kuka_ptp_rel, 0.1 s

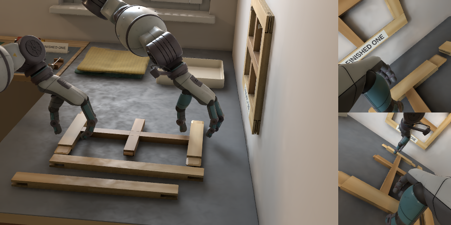R joints 30 45 -63 128 1 -79 69, 441 -97 792, 0 0 -100, 100 4 0, 63, tips 22 17 153, 30 103 154, 6 98 154. L joints 64 23 -74 79 25 -61 59, 791 6 795, 0 0 -100, -100 6 0, 58, tips 21 -19 153, 30 -97 155, 5 -97 155. Torso joints 545. Camera 913 -1306 1393, -14 91 -39, 98 18 5

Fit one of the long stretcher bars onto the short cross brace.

R: PTP_REL {A1 2.02, A2 2.57, A3 0.12, A4 0.90, A5 3.56, A6 2.60, A7 -2.37}
R: GRIP(60.8)
R: SET_index({index_x 0.0, index_y -1.1, index_z -0.4})
L: PTP_REL {A1 1.11, A2 0.28, A3 -0.95, A4 1.16, A5 2.03, A6 0.91, A7 -2.55}
L: GRIP(59.4)
